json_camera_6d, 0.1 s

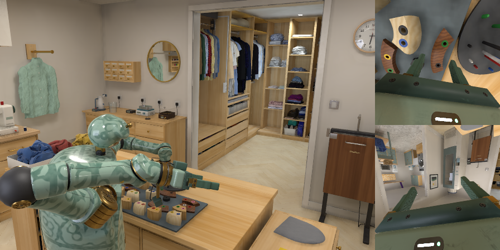R 57 173 888, 91 22 34, -35 -1 94, 110. L -129 347 1701, 0 97 24, 53 -20 82, 61. Base. Camera 1671, 1 -97 -23
{"right": {"position": [0.057, 0.173, 0.888], "rotation": [-0.213, 0.975, -0.068, -0.346, -0.010, 0.938], "gripper": 0.110}, "left": {"position": [-0.129, 0.347, 1.701], "rotation": [-0.846, -0.128, 0.518, 0.533, -0.199, 0.822], "gripper": 0.061}, "base": [0.000, 0.000, 0.000]}

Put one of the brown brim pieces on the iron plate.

{"right": {"position": [0.057, 0.173, 0.889], "rotation": [-0.213, 0.975, -0.068, -0.346, -0.010, 0.938], "gripper": 0.110}, "left": {"position": [-0.131, 0.374, 1.709], "rotation": [-0.846, -0.127, 0.518, 0.534, -0.200, 0.822], "gripper": 0.061}, "base": [0.000, 0.000, 0.001]}
